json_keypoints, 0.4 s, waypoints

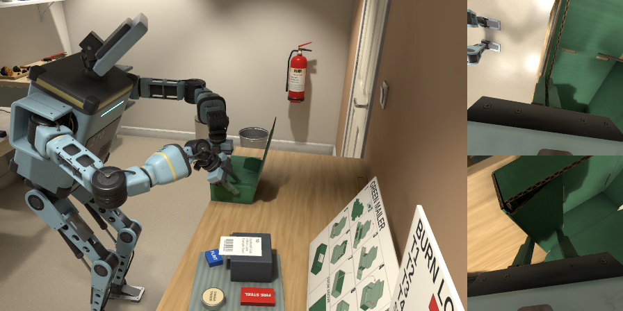R 666 -94 908, 59 28 -76, 0 94 34, 45. L 566 55 885, 5 -2 -100, 100 1 5, 3. Base. Camera 892 -1217 1605, -19 87 -45, 98 21 0
{"right": {"points": [594.9, -126.8, 998.7, 666.0, -124.2, 896.7, 665.8, -62.9, 919.0]}, "left": {"points": [560.1, 57.2, 1005.3, 577.0, 55.1, 886.0, 554.3, 54.8, 884.9]}, "base": [0.0, 0.0, 0.000]}

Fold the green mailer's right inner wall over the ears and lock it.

{"right": {"points": [603.9, -116.0, 982.6, 675.0, -125.6, 880.5, 672.6, -59.1, 895.3]}, "left": {"points": [560.4, 56.7, 1004.7, 574.7, 55.0, 885.2, 554.4, 55.0, 884.5]}, "base": [0.3, 0.1, 0.001]}
